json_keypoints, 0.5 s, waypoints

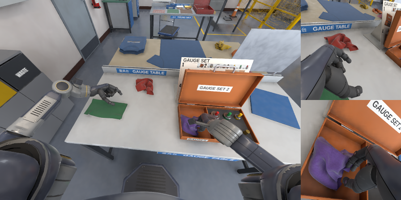R 371 -245 57, 0 0 -100, 97 -25 0, 21, tips 15 29 124, 24 65 125, 6 65 126, -10 40 66, -21 39 59. L 458 228 149, -20 -74 -65, -96 26 0, 42, tips 15 -8 124, 15 -86 125, 7 -44 74, -10 -40 66, -21 -39 59. Base. Head 5 52. Camera 107 7 607, 61 5 -79, 9 -100 0
{"right": {"points": [371.0, -245.1, 176.7, 351.1, -239.9, 56.7, 390.9, -250.2, 56.7], "thumb": [15.2, 28.6, 124.5], "index": [23.6, 64.9, 125.3], "middle": [5.9, 64.5, 125.5], "ring": [-9.7, 40.3, 65.7], "little": [-21.3, 39.2, 59.1]}, "left": {"points": [481.9, 316.3, 226.8, 427.9, 236.1, 149.3, 487.5, 219.9, 149.2], "thumb": [14.8, -7.8, 124.3], "index": [14.9, -85.6, 125.5], "middle": [6.5, -43.6, 74.3], "ring": [-9.8, -40.2, 65.8], "little": [-21.5, -39.0, 59.3]}, "base": [0.0, 0.0, 0.000], "head": [0.088, 0.908]}

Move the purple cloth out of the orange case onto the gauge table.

{"right": {"points": [368.1, -240.8, 143.9, 348.0, -235.4, 23.9, 387.9, -246.1, 23.8], "thumb": [15.1, 28.7, 124.5], "index": [23.6, 64.8, 125.3], "ring": [-9.7, 40.3, 65.6], "little": [-20.9, 39.3, 58.3]}, "left": {"points": [481.9, 316.1, 226.9, 427.7, 236.0, 149.5, 487.2, 219.7, 149.3], "thumb": [14.8, -7.8, 124.4], "index": [14.9, -85.5, 125.5], "middle": [6.5, -43.5, 74.3], "ring": [-9.8, -40.1, 65.8], "little": [-21.3, -39.0, 59.3]}, "base": [-0.1, 0.1, 0.000]}
